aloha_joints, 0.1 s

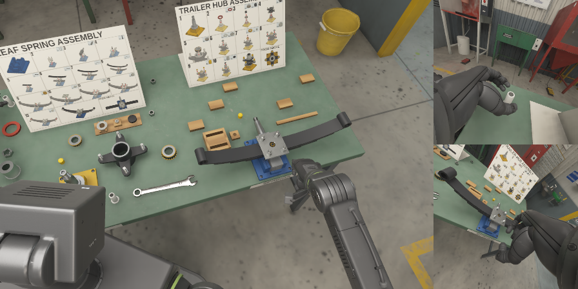R joints 131 84 -122 122 90 -59 14, 452 -306 232, 0 1 -100, 90 43 0, 13, tips 14 21 90, 14 58 92, 6 36 62, -8 34 55, -18 33 50. L joints 55 88 -104 54 61 20 118, 425 749 59, 78 -25 -57, -30 -95 0, 36, tips 13 -15 104, 20 -63 105, 5 -63 105, -8 -34 56, -18 -33 50. Torso joints 711. Base. Camera 78 -211 988, 46 16 -88, 38 -92 3
[0.963, 1.528, -1.816, 0.942, 1.057, 0.355, 2.067, 0.45, 0.013, -0.015, 0.104, 0.020, -0.063, 0.105, 0.005, -0.063, 0.105, -0.008, -0.034, 0.056, -0.018, -0.033, 0.050, 2.293, 1.475, -2.129, 2.138, 1.570, -1.038, 0.245, 0.17, 0.014, 0.021, 0.090, 0.014, 0.058, 0.092, 0.006, 0.036, 0.062, -0.008, 0.034, 0.055, -0.018, 0.033, 0.050, 0.711, 0.000, 0.000, 0.000]

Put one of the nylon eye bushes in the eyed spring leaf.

[0.948, 1.444, -1.832, 0.824, 1.046, 0.375, 2.118, 0.45, 0.013, -0.015, 0.104, 0.020, -0.063, 0.106, 0.005, -0.064, 0.105, -0.008, -0.034, 0.055, -0.018, -0.033, 0.051, 2.294, 1.476, -2.128, 2.139, 1.570, -1.040, 0.245, 0.17, 0.014, 0.021, 0.090, 0.014, 0.058, 0.091, 0.006, 0.036, 0.061, -0.008, 0.034, 0.056, -0.018, 0.033, 0.050, 0.711, 0.000, 0.000, 0.000]
